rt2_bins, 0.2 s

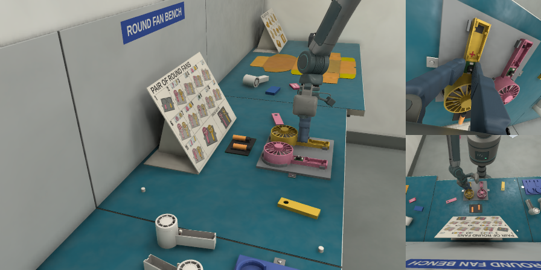R 535 -81 33, -4 29 -96, -12 95 29, 18. Base. Camera 323 978 594, 43 -77 -46, -88 -48 -3

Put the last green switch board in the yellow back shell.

0 128 128 135 128 128 129 207 128 128 128
